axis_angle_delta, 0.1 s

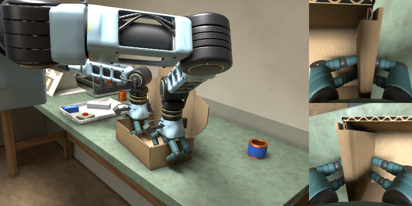R 457 -108 15, 0 0 -100, 7 100 0, 36, tips 19 -24 109, 19 28 112, -19 28 112, -19 -24 109. L 472 108 -1, 0 8 -100, 7 99 8, 5, tips 19 10 107, 19 -11 105, -19 -11 105, -19 10 104. Base. Camera -54 -715 454, 56 76 -32, 81 -58 4

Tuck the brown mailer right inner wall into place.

right position: 0.0 -0.3 -1.0; rotation: -0.78 -0.46 0.42 0.1; gripper: 3.1; thumb: 0.0 0.4 0.0; index: 0.0 0.0 -0.1; middle: 0.0 0.1 -0.1; ring: 0.0 0.5 0.0
left position: 0.0 0.0 -0.2; rotation: 0.45 0.77 -0.46 0.2; gripper: 0.2; thumb: 0.0 -0.1 0.0; index: 0.0 0.2 0.0; middle: 0.0 0.1 0.0; ring: 0.0 -0.4 -0.2
base: 0.0 0.0 0.0
